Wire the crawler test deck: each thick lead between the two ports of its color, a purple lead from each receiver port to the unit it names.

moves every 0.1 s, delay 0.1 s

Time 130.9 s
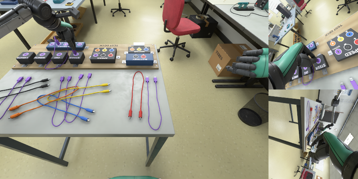C551 R580569334478557579404500473012t515527624i515566625m507543574r490540566l479539560e624541222 L422581383500600500511500401000t514459624i517449625m506456565r491459558l479460553e392544281 E500540

Lt501495499i500504499m500500504r500500503l500501503
L500506499t501496499i500502499l500500502
L500504499t501502500i499496501m500500504r500500502l500500502
L500502500t501508500i498487502m500500505r500499503l500500503
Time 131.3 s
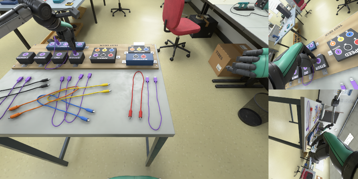C551 R580569334478557579404500473012t515527624i515566625m507543574r490540566l479539560e624541222 L422581383500600500511500401000t514460625i517449625m506456569r490459561l478460555e392544281 E500540

L500501500t501510500i498485501r500499503l500500502
L500500500i498485500r500500502l500500502
Li499489498r500501501
L499498500i500498498r500501501
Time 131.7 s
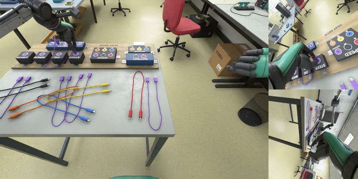C551 R580569334478557579404500473012t515527624i515566625m507543574r490540566l479539560e624541222 L422581383500600499511499401007t515469625i515437627m506456574r490458564l478460558e392544281 E500540

L498499500i500503499r500501501l501501501
L497499500r500501501
L496500500
L496500500501500500500
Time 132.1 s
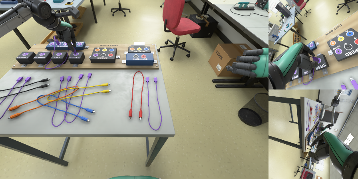C551 R580569334478557579404500473012t515527624i515566625m507543574r490540566l479539560e624541222 L422581383500600499511499401009t515470625i515435625m506456574r490460565l479461559e392543281 E500540

Li500501500
hold
hold
hold
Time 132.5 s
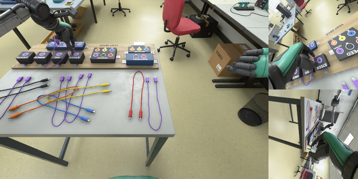C551 R580569334478557579404500473012t515527624i515566625m507543574r490540566l479539560e624541222 L421581383500600499511499401009t515470625i515436625m506456574r490460566l479461559e392544280 E500540

hold
hold
hold
hold
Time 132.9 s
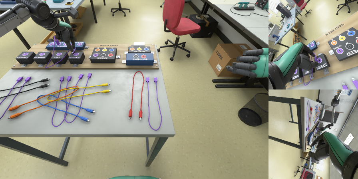C551 R580569334478557579404500473012t515527624i515566625m507543574r490540566l479539560e624541222 L421581383500600499511499401009t515470625i515436625m506456574r490460566l479461559e392544280 E500540

hold
hold
hold
hold
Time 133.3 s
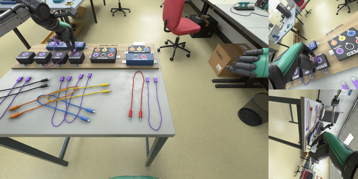C551 R580569334478557579404500473012t515527624i515566625m507543574r490540566l479539560e624541222 L421581383500600499511499401009t515470625i515436625m506456574r490460566l479461559e392544280 E500540

hold
hold
L500499500
hold
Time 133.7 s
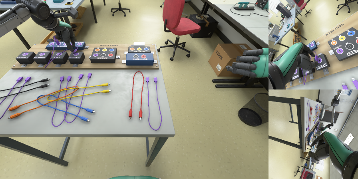C551 R580569334478557579404500473012t515527624i515566625m507543574r490540566l479539560e624541222 L421581383500600499511499401009t515470625i515436625m506456574r490460566l479461559e392544280 E500540

hold
hold
L500500500
hold
